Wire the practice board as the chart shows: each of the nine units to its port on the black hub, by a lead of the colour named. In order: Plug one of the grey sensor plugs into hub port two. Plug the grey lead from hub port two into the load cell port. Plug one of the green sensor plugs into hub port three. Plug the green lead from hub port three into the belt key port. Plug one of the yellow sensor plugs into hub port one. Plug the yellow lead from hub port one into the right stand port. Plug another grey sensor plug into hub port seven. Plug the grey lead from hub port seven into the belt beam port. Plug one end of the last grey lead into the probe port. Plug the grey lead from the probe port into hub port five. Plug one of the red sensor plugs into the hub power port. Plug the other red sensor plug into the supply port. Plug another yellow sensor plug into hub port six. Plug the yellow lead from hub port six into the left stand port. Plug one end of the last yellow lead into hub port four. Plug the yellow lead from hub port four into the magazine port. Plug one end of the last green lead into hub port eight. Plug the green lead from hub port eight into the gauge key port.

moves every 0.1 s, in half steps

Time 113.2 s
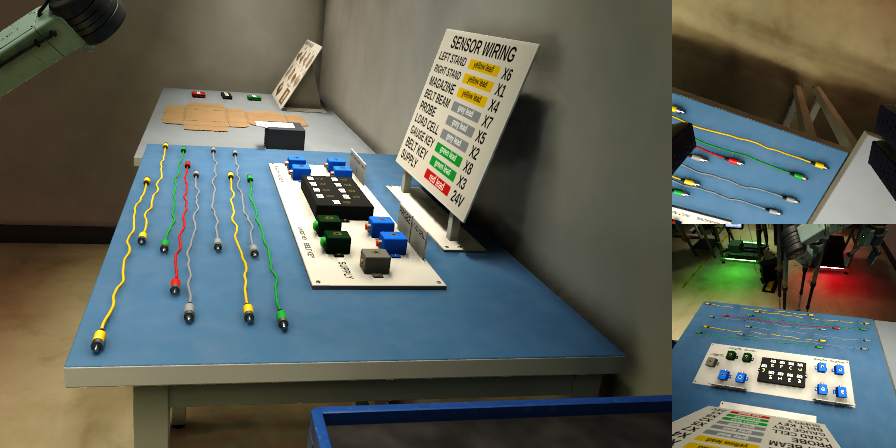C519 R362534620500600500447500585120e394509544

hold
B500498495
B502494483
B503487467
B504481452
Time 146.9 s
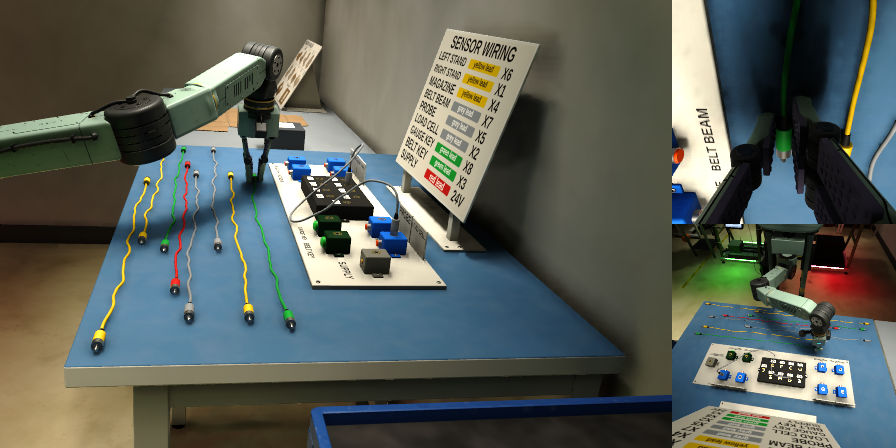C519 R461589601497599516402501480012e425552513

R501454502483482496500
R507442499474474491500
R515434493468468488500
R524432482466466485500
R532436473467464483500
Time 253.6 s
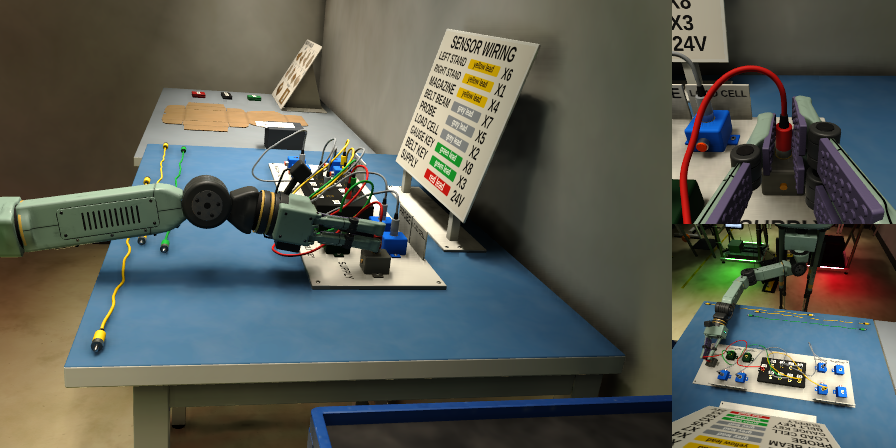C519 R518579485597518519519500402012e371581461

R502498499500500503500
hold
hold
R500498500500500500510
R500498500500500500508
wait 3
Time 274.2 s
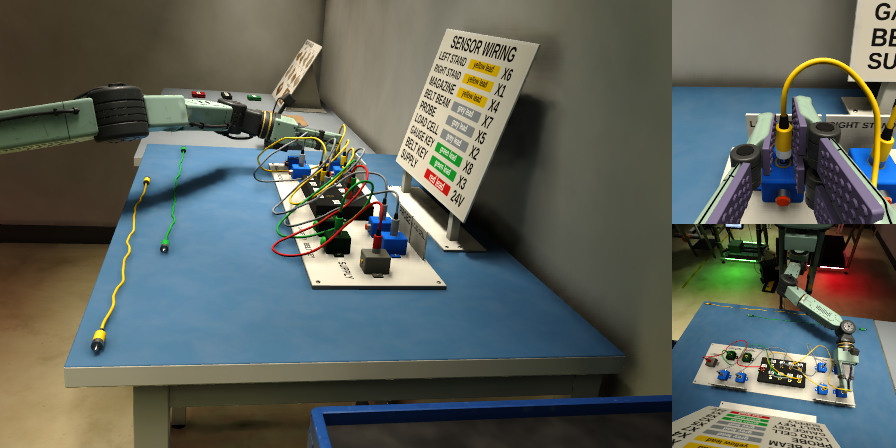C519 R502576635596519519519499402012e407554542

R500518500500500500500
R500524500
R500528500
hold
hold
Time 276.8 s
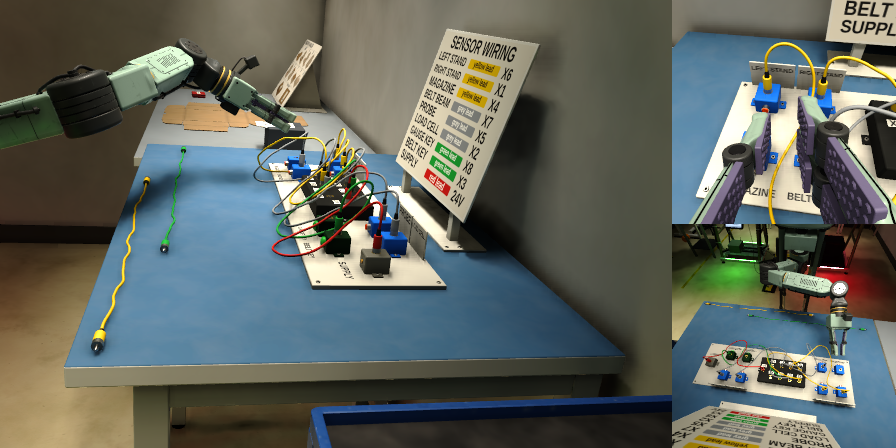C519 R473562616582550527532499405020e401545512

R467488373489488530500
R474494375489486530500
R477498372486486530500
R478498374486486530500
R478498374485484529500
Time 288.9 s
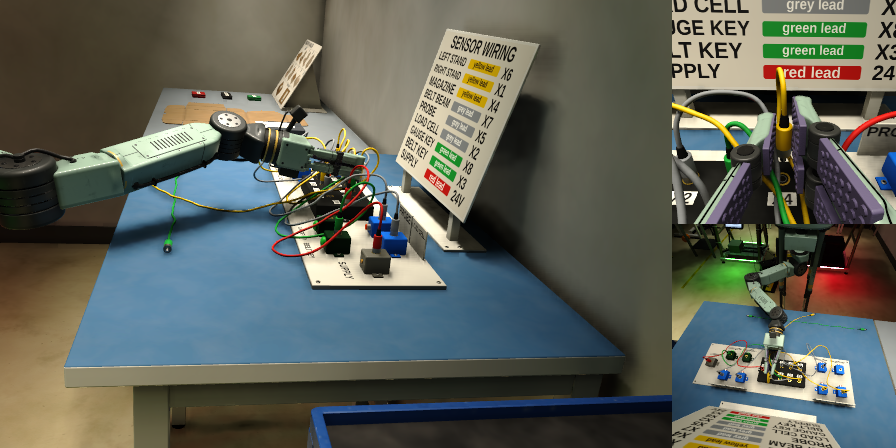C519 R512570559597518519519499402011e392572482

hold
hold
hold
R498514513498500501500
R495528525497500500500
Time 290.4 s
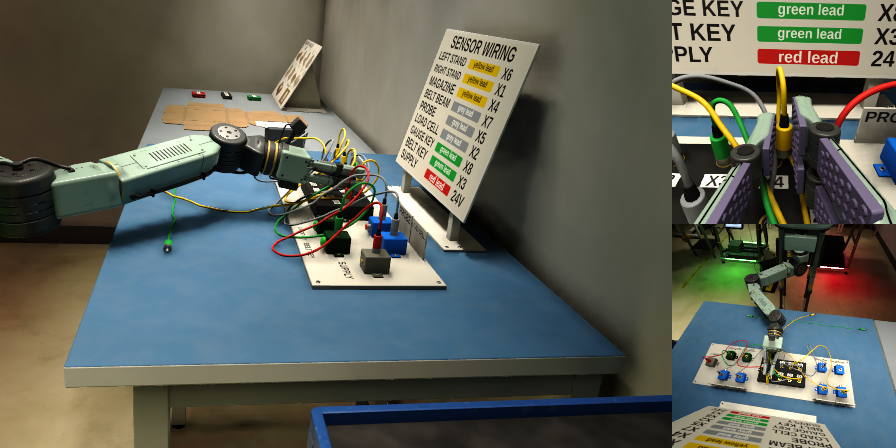C519 R513576557597518519519498402011e391575481

R500500506
R496498511
R498498510
R500500506
R500506503
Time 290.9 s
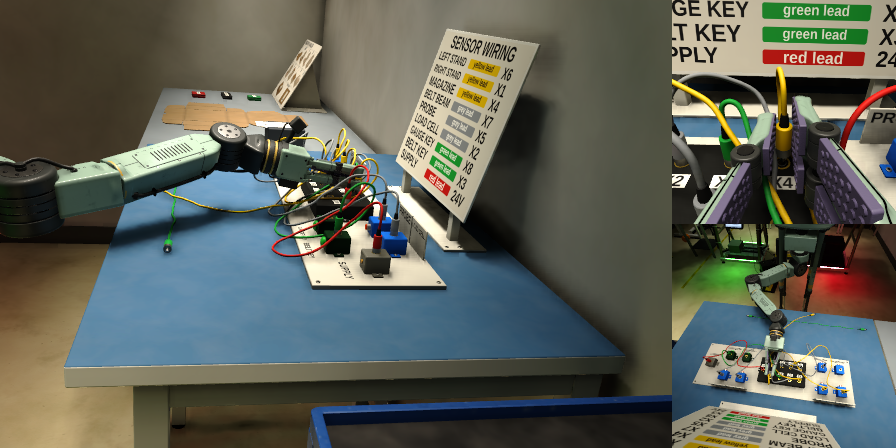C519 R513576559597518519519498402011e392576482

R500510503
R500514500
R500520500
R501524502
R501528502
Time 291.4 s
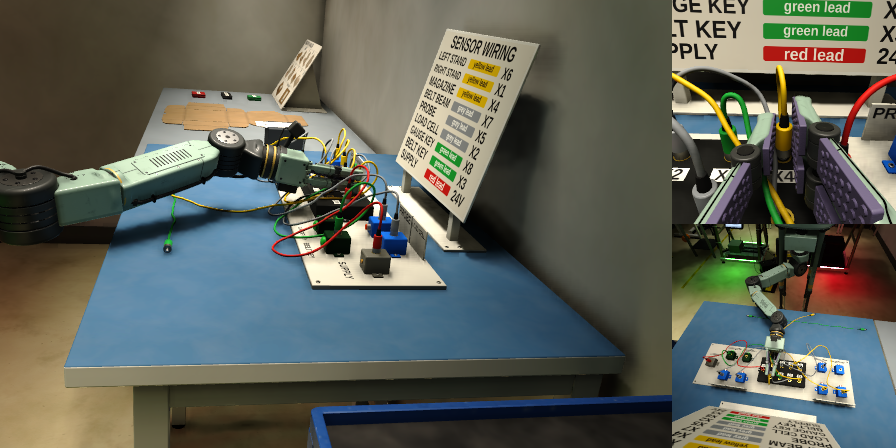C519 R512578559597516519519498402011e392579482

hold
R503524500500500506500
hold
hold
hold
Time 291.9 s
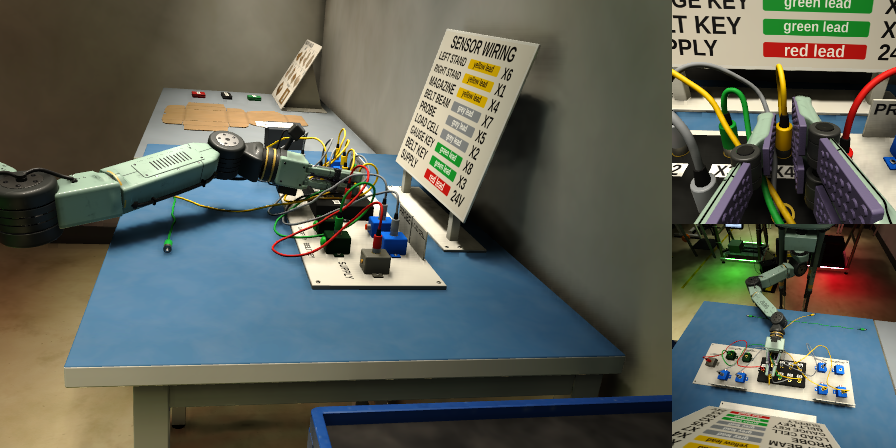C519 R512579559597517519519498402011e392580482

R501506502
R501500502
R501498502
hold
hold
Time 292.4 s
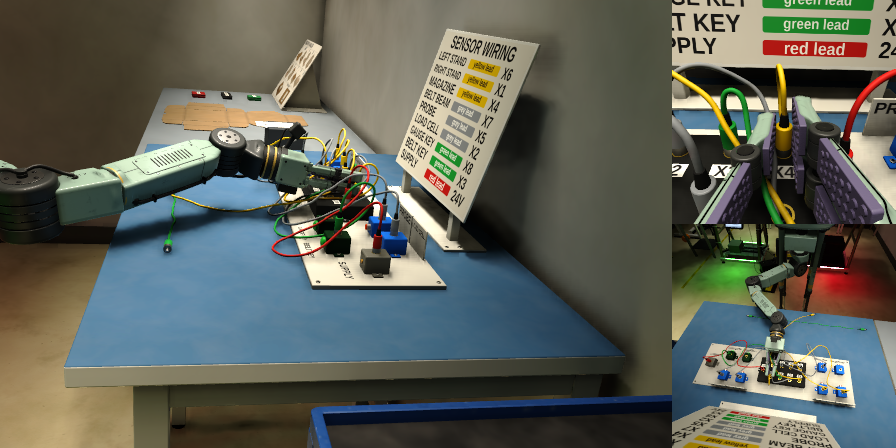C519 R512579559597519518519498402011e392578482

R500498500500500500510
R500498500500500500508
hold
hold
R492498499
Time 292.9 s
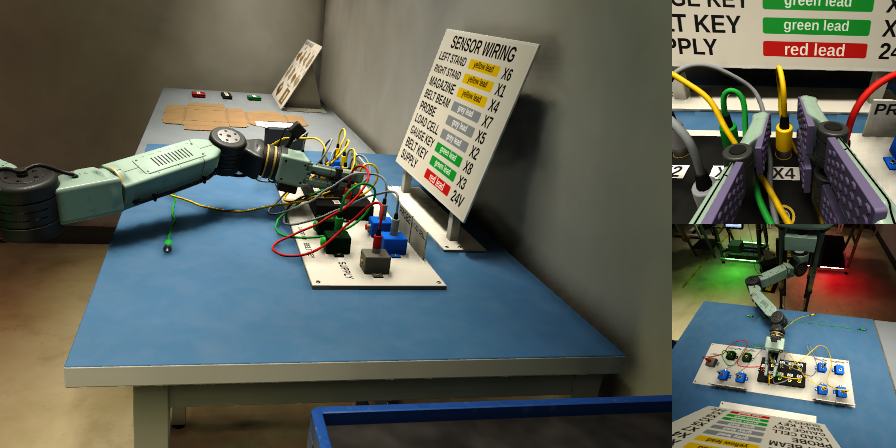C519 R512578559597519518519498402020e392578482

R475494495500502503500e493484485
R454484489499510511500
R434472488497518521500
R419452488496524532500
R406436486498530541500
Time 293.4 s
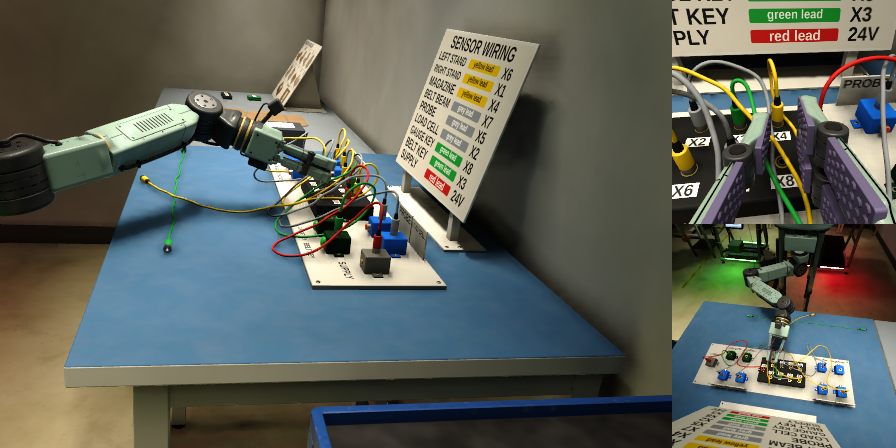C519 R496571556593536505505499400020e389567479

R395436495499532545500e501392528
R386454511501534547500e507404542
R381476524504534547500
R378496534506534547500
R381504539508536546500
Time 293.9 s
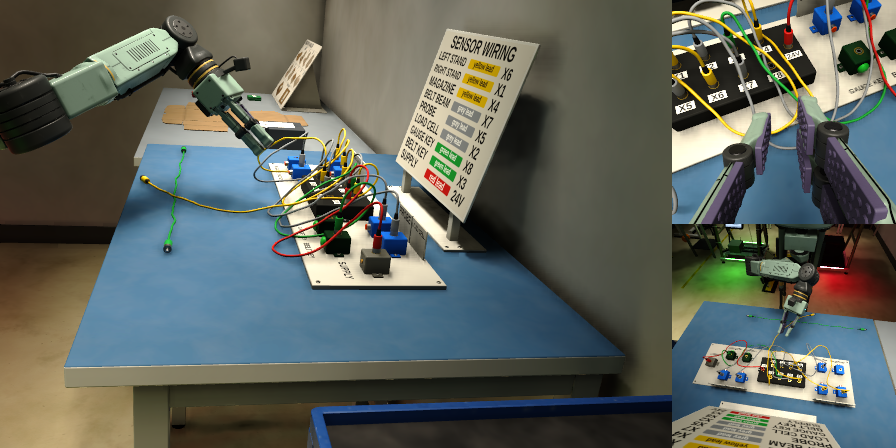C519 R465563561569570482476500403020e391546489

R385512541512534545500e517462559
R388518544517534544500e508460549
R386520543517534544500e498454541
R388524544519534544500e501470531
R388526544522534541500
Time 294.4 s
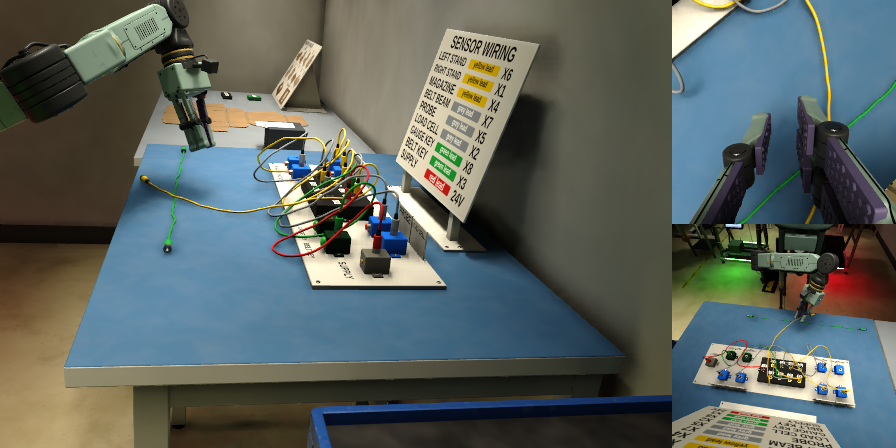C519 R436568572532593480448500415020e393536500

R388530541525534539500e508510506
R388532541528534539500e497502490
R399534537531534536500e495512476
R419536528533534535500
R446538517532530531500
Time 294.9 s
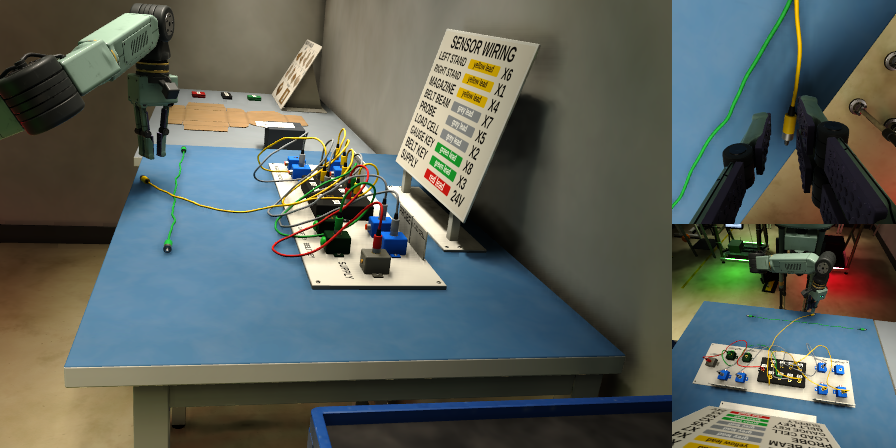C519 R410577581499600502424500435020e393540497

R474538507527526525500
R491528502520518517500
R498514501
hold
hold
hold
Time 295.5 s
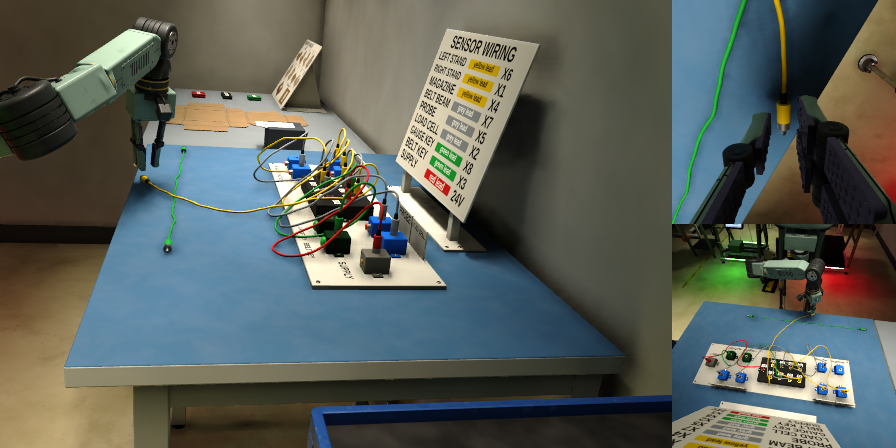C519 R408582582490599514418500443020e393548490

R502516499
R502530499
R502536499
R500532500
R500524500
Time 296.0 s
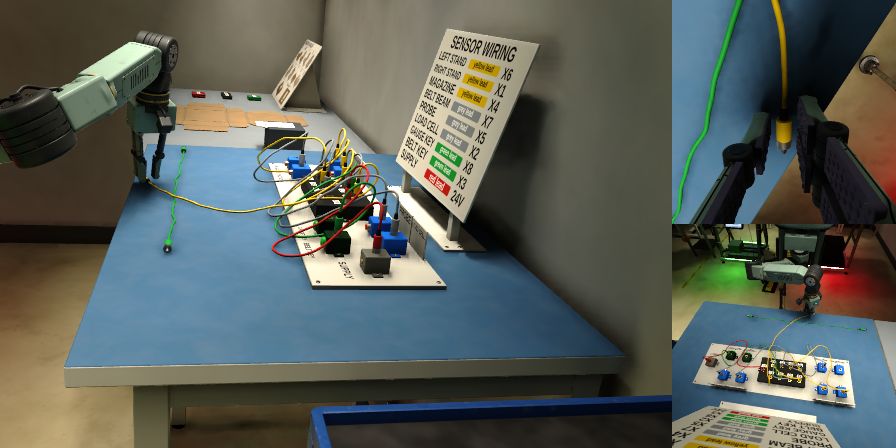C519 R409589582490599514418500443020e393551489

R500514500
R500506500
R500502500
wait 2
R500500500500500500480
hold
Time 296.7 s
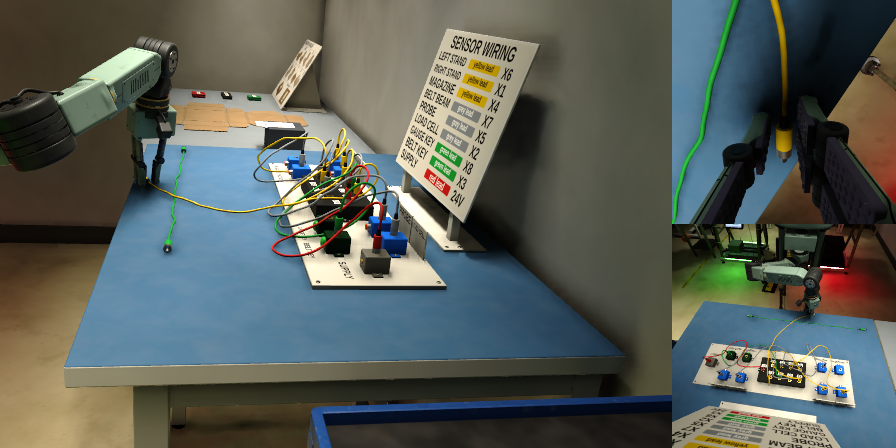C519 R409591582490599514418500443018e393552488

hold
hold
hold
hold
hold
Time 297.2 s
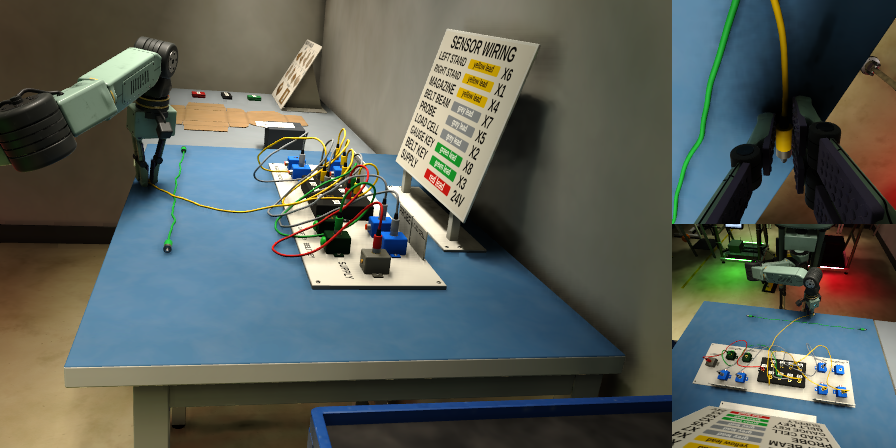C519 R409591582490599514418500443012e393552488

hold
R500492500
R500474500499498498500
R503452503492492494500
R508432512483484486500e508444549
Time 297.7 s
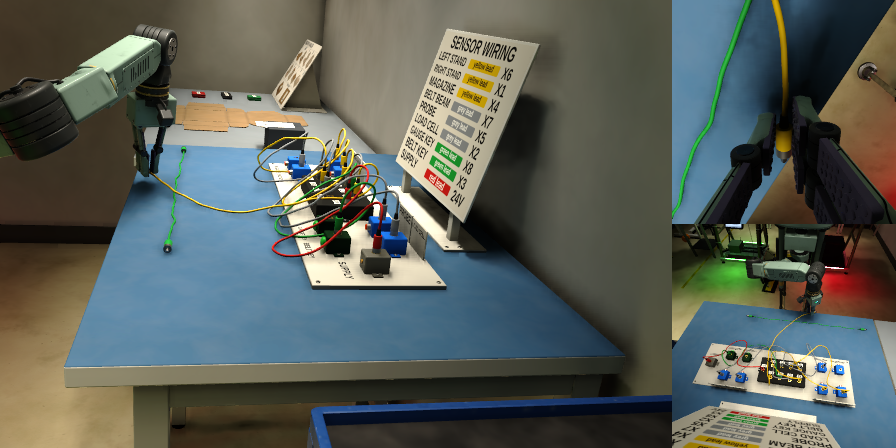C519 R409584582493599509420500440012e393548490

R524422527475478480500
R546422545471472472500
R567428559470468468500
R576438567470468465500
R579446570473468463500
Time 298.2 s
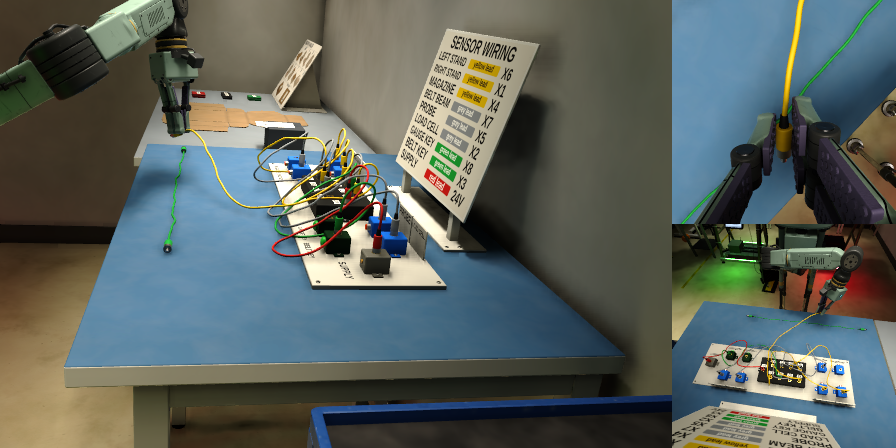C519 R424564596519597484439499420011e395530517

R581452570476466460500
R584454570478466459500
R585458572482466458500e493486572
R587462570483466456500e504510560
R591468569485464455500e519536550
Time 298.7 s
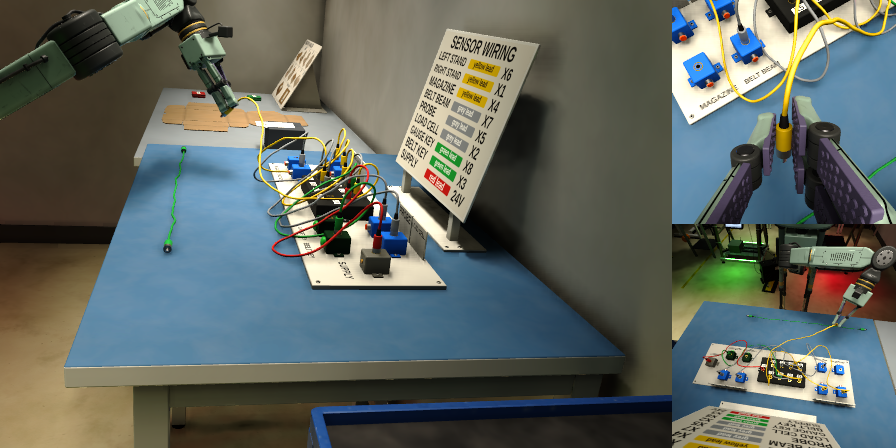C519 R447553615557579479466499406011e394524540

R593480568488466452500e523544536
R596492565491466453500e525548523
R596514560494464453500e534566503
R593546547496464453500e539576477
R579570530499466453500e533568453
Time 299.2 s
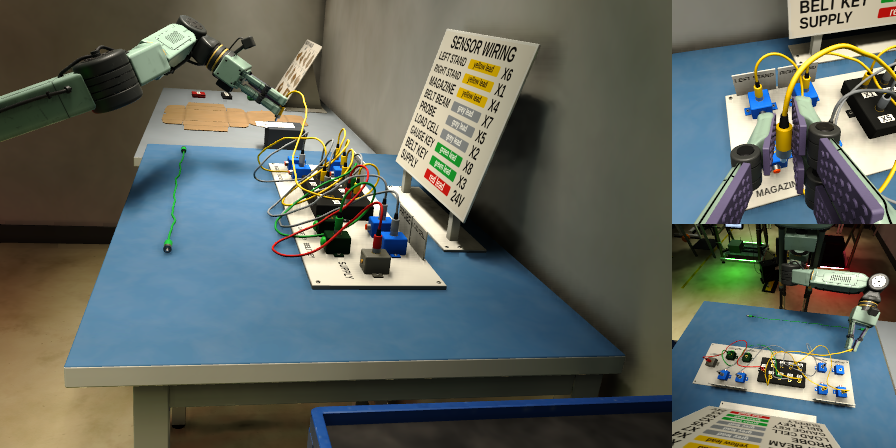C519 R471557629588547496496500400011e402539545

R558576516502466453500e525552434
R538568507503466458500e516536433
R525554502504472468500e510530444
R513536500503482479500e507526462
R504518499502490490500e503512482
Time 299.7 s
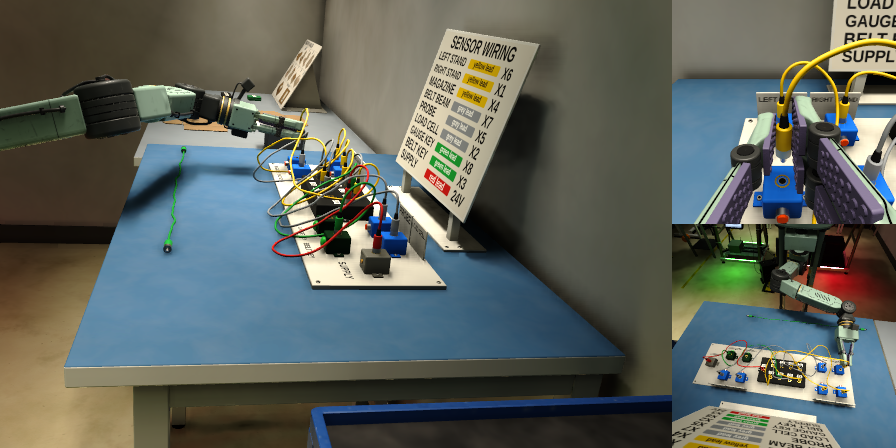C519 R479570631597519518518500402011e406549531

R500506500e500504494
hold
hold
hold
R500510500
R498520501497500500500
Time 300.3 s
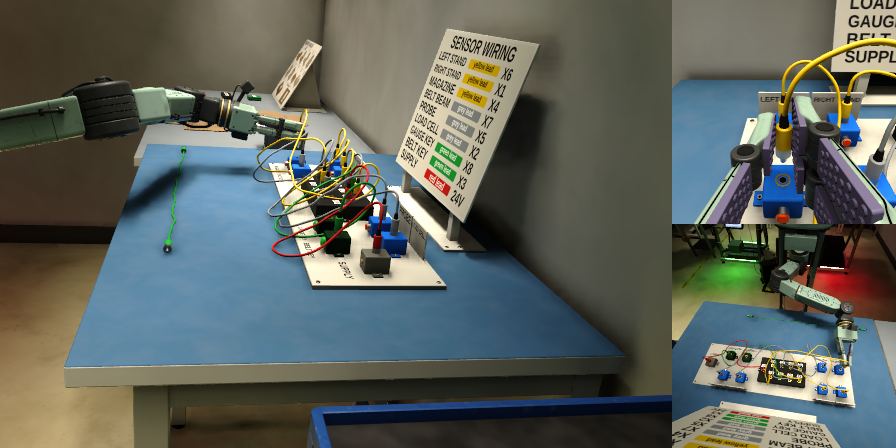C519 R479571631596519519519500402011e406550530

R498526501
R500524500
R500520500
R500516500
R500516500
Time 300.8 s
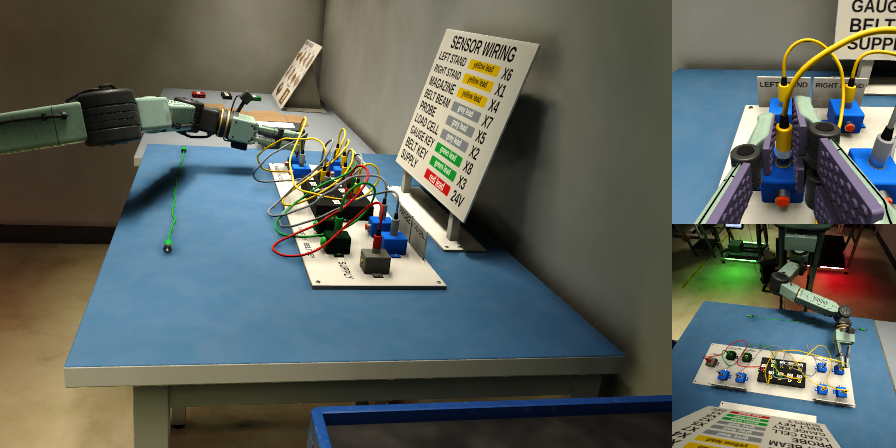C519 R479576631597518519519499402011e407553531

R500520500
R500524500
R500528500
hold
R503524500
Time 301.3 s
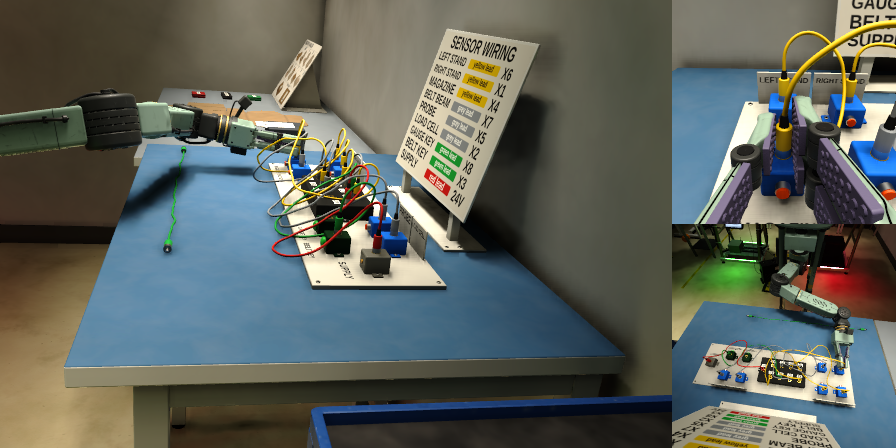C519 R479579631597517519519499402011e407555531

hold
hold
R503506500
R503498500
R503496500
hold
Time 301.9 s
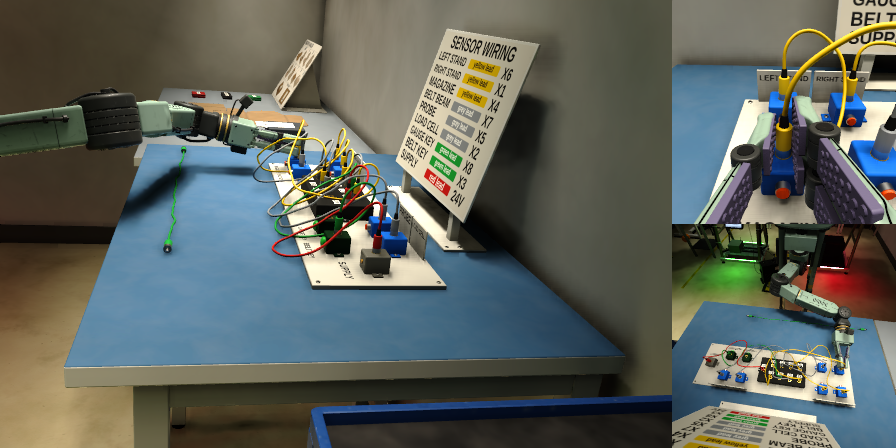C519 R479579631596519518519498402011e407554531

hold
R500496500502500499510
R500496500502500499508
R500500500
hold
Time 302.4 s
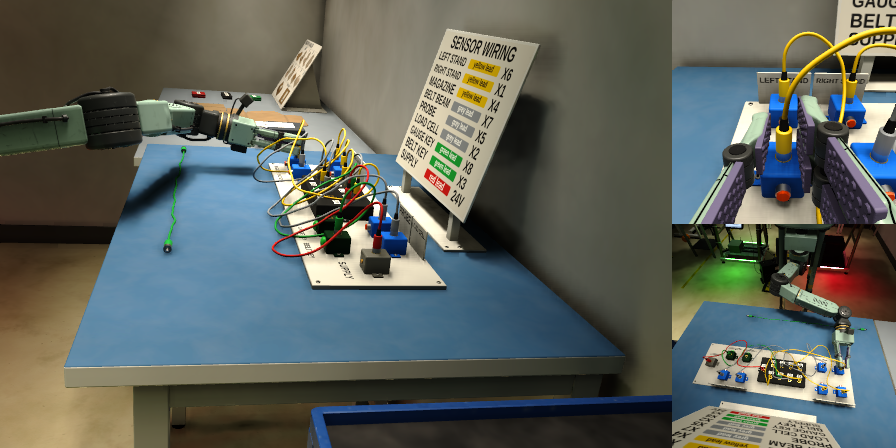C519 R479578631596519519519499402020e407554531

R494500500498502501500e498492501
R483496496500504503500e497486503
R469490495499510508500
R458486494497518518500
R445474495498526525500
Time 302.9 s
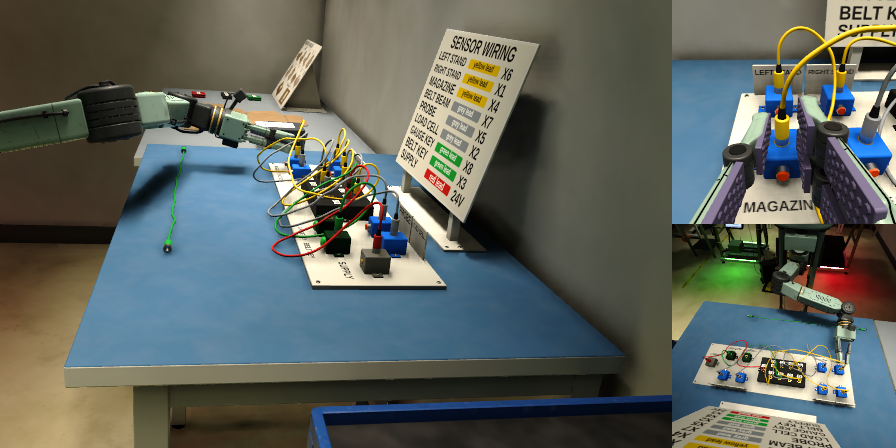C519 R473576630596525511512499401020e406551533

R435462492498532531500
R434456491499536535500
R435448492501538538500
R435452498506538537500
R430458508507538536500
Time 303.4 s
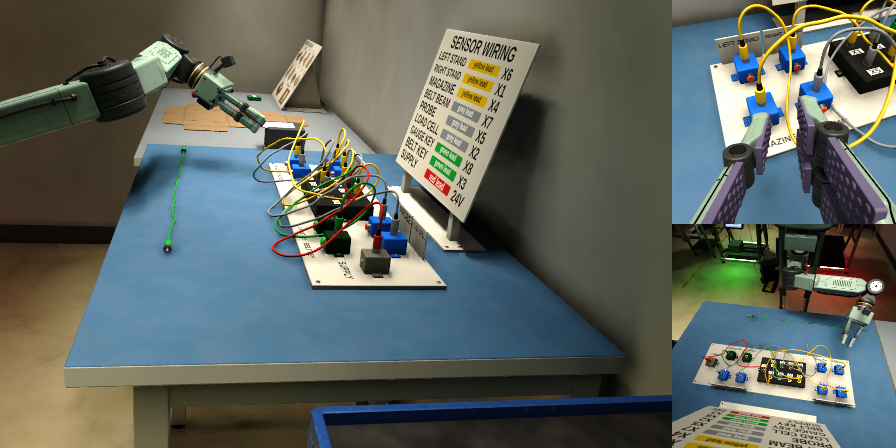C519 R458566628585551486484500401020e403543548

R428470520509538538500e471476586
R427484531510538536500e458458583
R428494539513538534500e447446577
R432498540517538532500e447452567
R437504544520538533500e451468563
